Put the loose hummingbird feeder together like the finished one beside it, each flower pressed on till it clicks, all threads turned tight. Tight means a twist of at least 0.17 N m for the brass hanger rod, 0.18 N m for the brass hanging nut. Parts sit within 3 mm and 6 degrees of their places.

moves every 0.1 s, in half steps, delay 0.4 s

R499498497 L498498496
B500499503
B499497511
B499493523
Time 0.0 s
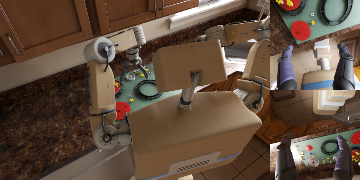C545 R569660427500600500403500476126t500426646i500574647e623583414 L488661438500600500597500524126t500575646i500426647e460585387

B498489535
B498485545
B497482555
B497480564
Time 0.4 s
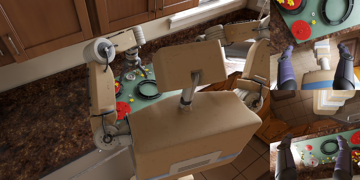C545 R568660428500600500403500474126t500426646i500574647e623583415 L486661437500600500597500526126t500575646i500426647e460585387

B497478571
B497475578
B497474581
B497473584
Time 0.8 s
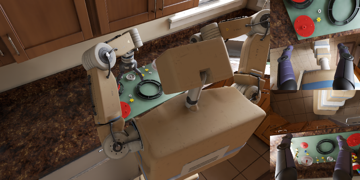C545 R564660432500600500408500461126t500426646i500574647e620583426 L481661430500600500592500539126t500575646i500426647e462585378

B497473584
B497473583
B497475581
B497476576
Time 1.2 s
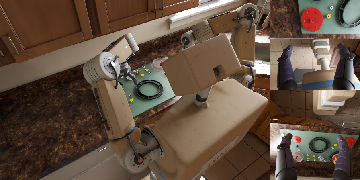C545 R553660439500600500420500440126t500426646i500574647e608583448 L473661416500600500580500560126t500575646i500426647e468585359

B498478568
B498481560
B498484552
B498487541
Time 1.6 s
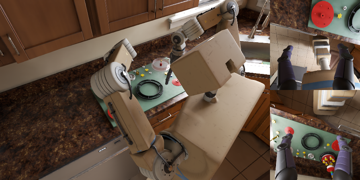C545 R543660442500600499434499425126t500426646i500574647e597583461 L470661404500600500566500575126t500575646i500426647e475585349

R501496494 B498491529
L502498497 B499494518
hold
hold
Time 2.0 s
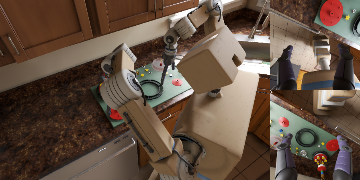C545 R535660443500600499447499415126t500426646i500574647e583583471 L469661394500600500552500585126t500575646i500426647e484585339

hold
hold
hold
Rt500499500i500501500
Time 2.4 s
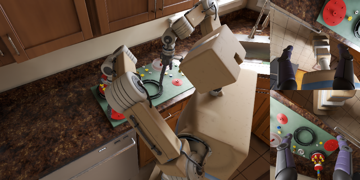C545 R533660443500600499451500413126t500426646i500574647e579583474 L469661391500600500549500587126t500575646i500426647e487585337

Rt500494497i500507497
Rt500484490i500516491
Rt500477483i500524485
Rt500478483i500523485
Rt500487489i500516489
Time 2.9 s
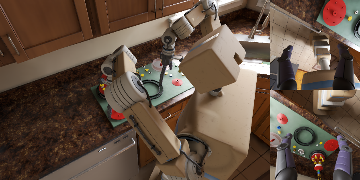C545 R533660443500600499451499413126t500425646i500574647e579583474 L469661391500600500549500587126t500575646i500426647e487585337

Rt500495495i500507494
hold
hold
R495514509500472496500t500508507i500491505
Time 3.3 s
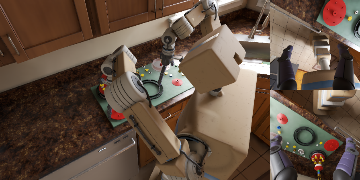C545 R533660443500600499451499413126t500399628i500600631e579583474 L469661391500600500549500587126t500575646i500426647e487585337

R487532522501442491500t500512510i500487508
R478550534500416484500t500512510i500488508
R475558539501404482500t500502501i500500499e441514486
R474562541501396482500t500509505i500488506e440514479
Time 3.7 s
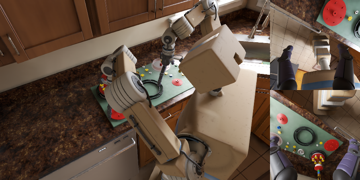C545 R532661444501600500456500410126t500400628i500600630e578583474 L469661391500600500549500587126t500575646i500426647e487585337

R476562542502390485500t500504503i500495503e440516477
R477562540506390485500t500509505i500484508e441518475
R479562541513394489500t500517507i500470510e444516472
R479562541517394491500t500498499i500502499e452518475
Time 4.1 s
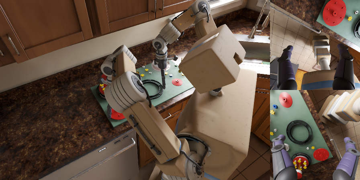C545 R528673452512599503519501402126t500410636i500590636e567586472 L469661391500600500549500587126t500575646i500426647e487585337

R479562541517392491500t500506503i500492503e458530492
R479562541517392494500t500490496i500517494e467540509
R478564543518390497500e480548530
R479564544518390501500e497558549
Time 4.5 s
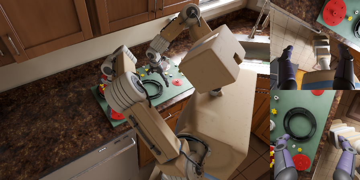C545 R523686461513597520581501442126t500424643i500568646e557590467 L469661391500600500549500587126t500575646i500426647e487585337

R482562543518392506500e519568571
R482564543516392509500e545590593
R484560539516400509500e571604601
R489556531512426507500e570600582
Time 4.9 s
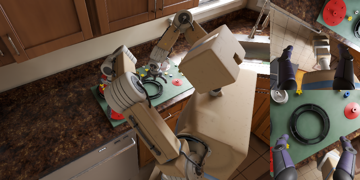C545 R517699471495594535599501514126t500415639i500583641e552599472 L469661391500600500549500587126t500575646i500426647e487585337

R493546519508456507500e554584554
R496526507504480505500
hold
R500498496
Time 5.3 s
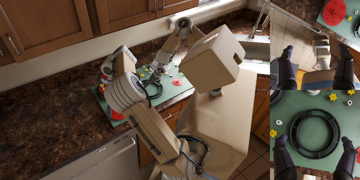C545 R513711478470590532572500569126t500414639i500585640e560613486 L469661391500600500549500587126t500575646i500426647e487585336

hold
R502500497
R501510494500498500500
R501522494
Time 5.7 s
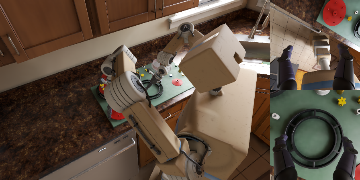C545 R512716480464588530562499578126t500414639i500585640e566623493 L469661391500600500549500587126t500575646i500426647e487585336

R501528494500498500500
R500524496
R502512497
R502502497
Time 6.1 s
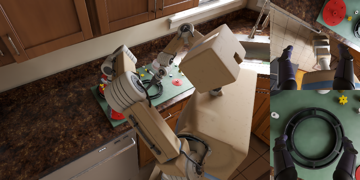C545 R512719480463588529562500579126t500414639i500585640e566625493 L469661391500600500549500587126t500575646i500426647e487585337

hold
hold
hold
hold
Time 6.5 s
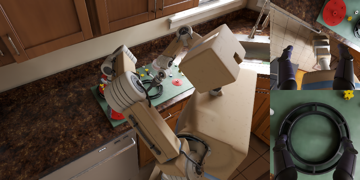C545 R513723480463588529561500579126t500414639i500585640e566628493 L469661391500600500549500587126t500575646i500426647e487585337

R500494496
R501494494
hold
R500496496
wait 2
Rt500505504i500494504
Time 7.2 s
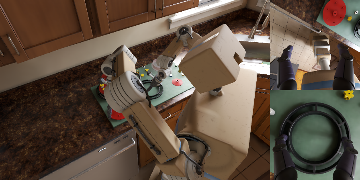C545 R512722479463588529561500579126t500414639i500585640e566628493 L469661391500600500549500587126t500575646i500426647e487585337

hold
Rt500506504i500499501
Ri500492503
Rt500513505i500478508
Rt500521507i500464510
Rt500524507i500461510
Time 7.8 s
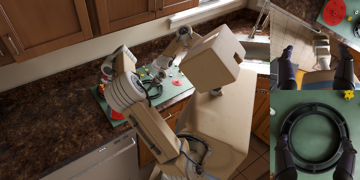C545 R512722479463588529561500579126t500416641i500584641e565628493 L469661391500600500549500587126t500575646i500426647e487585337

Ri500461510
hold
hold
R506470506
R510442519499504502500
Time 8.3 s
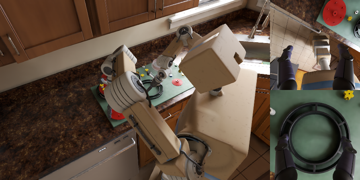C545 R512722479463588529561500579126t500419642i500582642e565628493 L469661391500600500549500587126t500575646i500426647e487585337

R521426547499508502500
R533426575500512500500
R539432592500514500500
R541440598500516500500
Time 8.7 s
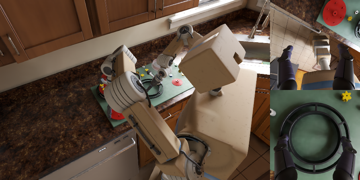C545 R513717481463588529562500578126t500419642i500582642e569625494 L469661391500600500549500587126t500575646i500426647e487585337

R541454600500516500500e581496508
R543464606503516499500e571502504
R543476606503514499500e560520505
R543484608501514498500e551528504
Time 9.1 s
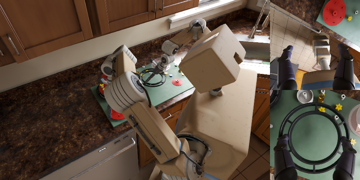C545 R520704499465588532569501573126t500419642i500582642e588620498 L469661391500600500549500587126t500575646i500426647e487585337

R545500609500516500500
R546514608502516501500
R543528601503514499500
R539536592503514499500
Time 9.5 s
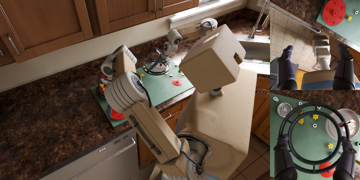C545 R527699518469588535575501566126t500419642i500582642e599622499 L469661391500600500549500587126t500575646i500426647e487585336

R527538569503510499500
R519536543503506502500
R507520516
R505506503502502501500
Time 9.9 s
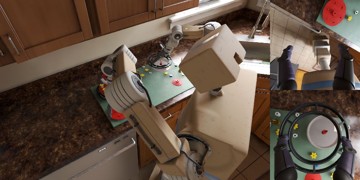C545 R536704541473589537581501558126t500419642i500582642e606627500 L469661391500600500549500587126t500575646i500426647e487585336

hold
hold
R500506493501500498500
R502516489
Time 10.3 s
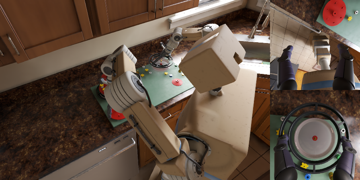C545 R540710549474588539584501555126t500419642i500582642e605630500 L469661391500600500549500587126t500575646i500426647e487585336

R502518492
R503514495
R502506497
hold
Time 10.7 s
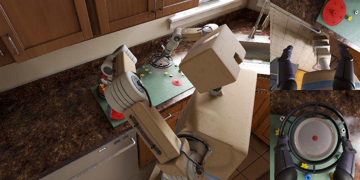C545 R540712549475588539584500555126t500419642i500582642e604631500 L469661391500600500549500587126t500575646i500426647e487585336

hold
hold
R497504501
R494512503
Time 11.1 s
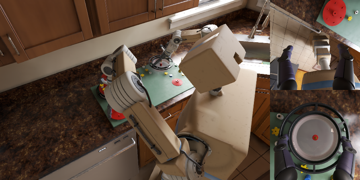C545 R540715549475588539584500555126t500419642i500582642e604632500 L469661391500600500549500587126t500575646i500426647e487585336

R489510507
R484506507
R488512505
R496520500
R499516497
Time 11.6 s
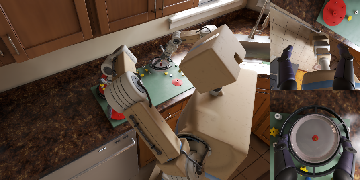C545 R539717549475589539584500554126t500419642i500582642e603632500 L469661391500600500549500587126t500575646i500426647e487585336

hold
hold
hold
Rt500517506i500471509
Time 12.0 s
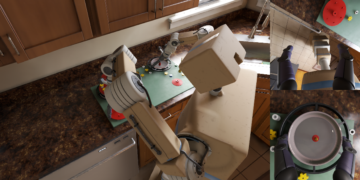C545 R537720551475588539584500555126t500419642i500582642e599633501 L469661391500600500549500587126t500575646i500426647e487585336

Rt500505502i500491504
Rt500499499i500501499
Rt500497498i500503498
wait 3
Rt500499499
R501496498
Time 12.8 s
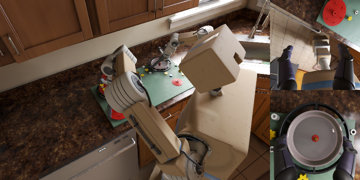C545 R537721550475588539584500555126t500416640i500585640e600634501 L469661391500600500549500587126t500575646i500426647e487585336

Rt500499500
hold
R502492497
R502468497
R500444496
R500434496
R502442497
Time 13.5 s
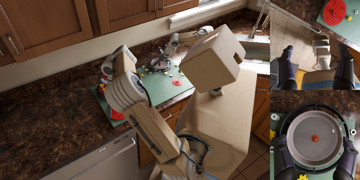C545 R537721551475588539584500555126t500414639i500585640e600634501 L469661391500600500549500587126t500575646i500426647e487585336

R501462498
hold
hold
hold
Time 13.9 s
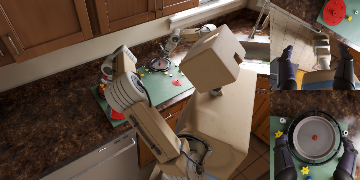C545 R537711550474588539584500555126t500414639i500585640e602631500 L469661391500600500549500587126t500575646i500426647e487585336

hold
Rt500502501i500499501
Rt500505503i500495503
Rt500509506i500491506
Rt500509506i500490506
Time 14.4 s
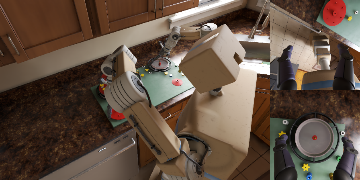C545 R537708551475588539584500555126t500414639i500585640e602629500 L469661391500600500549500587126t500575646i500426647e487585336

Rt500507504
hold
hold
hold
R495476485t500505500i500494500 L486496469504502505500
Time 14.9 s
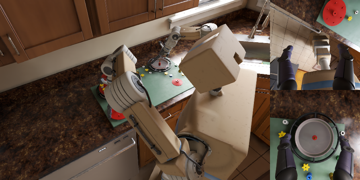C545 R537708551475588539584500555126t500424646i500576646e602629500 L469661391500600500549500587126t500575646i500426647e487585336

R486460473500496500500t500512500i500488500 L468492440509506512500
R467464446500490500500i500488500 L452488412513508517500
R453484422500486500500t500509500i500489500 L444486398514508520500
R444498410500486500500t500507500i500489500 L439486393515508522500
R442502409500484500500t500506500i500489500 L439486393515510522500
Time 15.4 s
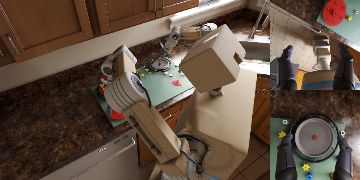C545 R537706550474588539584500555126t500429646i500571647e602628500 L467661388498600501549500587126t500575646i500426647e484584329

R441502406500484500500t500505500i500489500 L439486393515510522500
R440502405500484500500t500506500i500489500 L439486393515510522500
R440502405500484500500t500507500i500489500e437486493 L439486393515508522500
R441502406498484499500t500508500i500489500 L444488398513508521500e503556386
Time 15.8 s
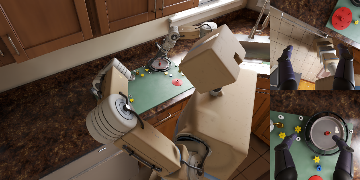C545 R527703534471588537578500562098t500441647i500556647e598627500 L455658368484598512555499584126t500575646i500426647e479583302

R440500405500482500500t500508500i500488500 L452488415511506518500
R440502405499482502500t500508500i500488500 L464492438508504514500
R441504406499484502500t500508500i500488500 L482494467504502509500
R444502410497484501500t500508500i500495500
